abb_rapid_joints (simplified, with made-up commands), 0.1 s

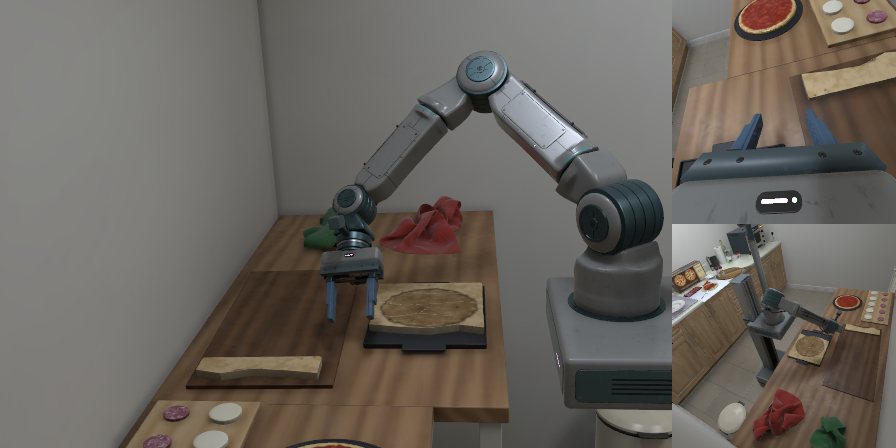R joints 53 54 53 108 8 44 81, 530 44 82, -2 73 -68, 99 -8 -12, 63. Torso joints 572. Base. Camera 299 1422 707, 17 -94 -31, -99 -15 -7
MoveAbsJ [52.8,54.3,53.0,108.4,7.8,43.9,80.9], v10, fine, tool0;
g_MoveTo 62.5;
Set_torso [571.8];
Set_base [0.0,0.0,0.0];

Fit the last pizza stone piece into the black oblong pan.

MoveAbsJ [52.4,53.1,53.4,111.3,12.0,34.2,84.2], v150, fine, tool0;
